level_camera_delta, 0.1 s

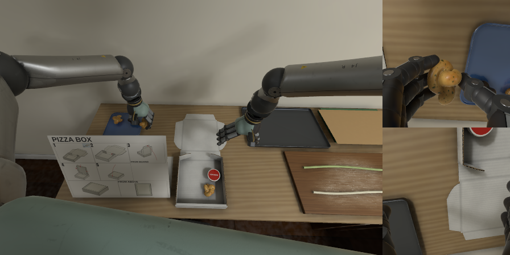R 197 585 351, -10 99 1, -99 -10 3, 126, tips 0 -82 141, 23 81 143, 0 81 143, -23 81 143. L -232 633 475, 0 100 1, -100 0 2, 23, tips 0 22 144, 23 -17 146, 0 -19 147, -23 -18 146. Base. Head 9 54. Camera 747, 0 82 58, 100 0 0

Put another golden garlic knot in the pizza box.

R500500500500500500500t500500500i500500500m500500500r500500500 L566496499500500500485t500498499i500500500m500501499r500500500 B500500500
